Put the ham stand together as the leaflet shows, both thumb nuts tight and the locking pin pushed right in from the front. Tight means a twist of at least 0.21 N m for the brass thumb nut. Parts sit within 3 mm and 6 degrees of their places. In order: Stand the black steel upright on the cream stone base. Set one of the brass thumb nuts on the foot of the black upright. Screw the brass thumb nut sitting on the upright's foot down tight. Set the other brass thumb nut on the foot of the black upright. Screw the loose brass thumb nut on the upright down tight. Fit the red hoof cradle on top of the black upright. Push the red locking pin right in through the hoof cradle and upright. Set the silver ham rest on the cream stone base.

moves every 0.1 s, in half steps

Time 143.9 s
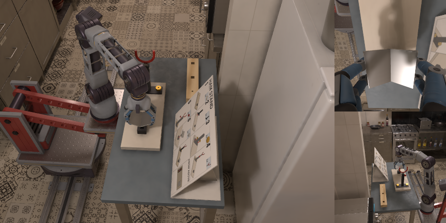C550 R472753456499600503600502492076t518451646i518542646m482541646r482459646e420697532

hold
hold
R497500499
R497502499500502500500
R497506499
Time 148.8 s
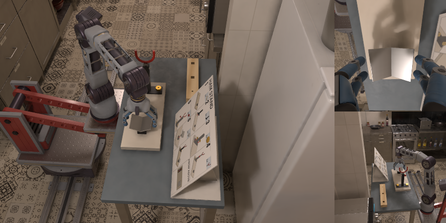C550 R471756456498600503600502491104t518440647i518560647m482560646r482440646e419697533

R477414502
R466406503
R461406503
R464420504
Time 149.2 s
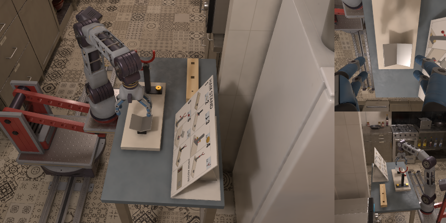C550 R465736457499600502600501491104t518440647i518560647m482560646r482440646e418696533

R472440502
R485466501
hold
hold
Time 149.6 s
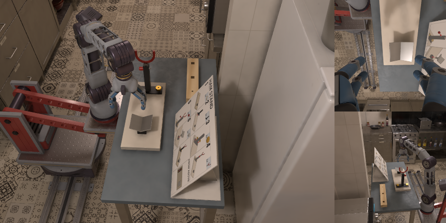C550 R461728457499600502600502491104t518440647i518560647m482560646r482440646e418696533

hold
hold
hold
hold
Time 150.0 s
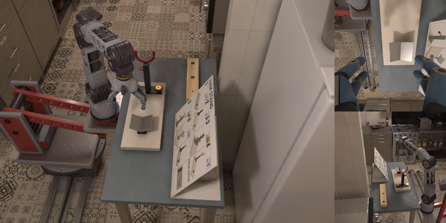C550 R461728457499600503600502491104t518440647i518560647m482560646r482440646e418696533

hold
hold
hold
hold
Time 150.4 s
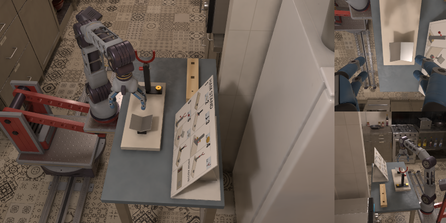C550 R461728457499600503600502491104t518440647i518560647m482560646r482440646e418696533

done
